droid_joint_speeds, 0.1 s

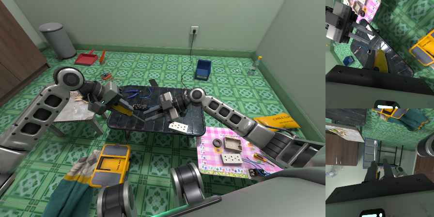R joints 21 34 -36 99 99 -57 -87, 417 -35 479, 8 92 -37, -95 -4 -31, 20. L joints 43 26 -43 99 73 -88 55, 440 41 510, -2 -55 -83, -8 83 -55, 27. Torso joints 21. Base. Head -15 50. Camera 114 -19 889, 62 -16 -77, -25 -97 0

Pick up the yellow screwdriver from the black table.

[0.35, -0.21, -0.34, -0.16, -0.65, -0.03, -0.50, 0.83, 0.12, 0.01, -0.03, -0.19, -0.24, -0.08, 0.42, 1.00, 0.000, 0.000, 0.000, 0.00, 0.00, 0.00]
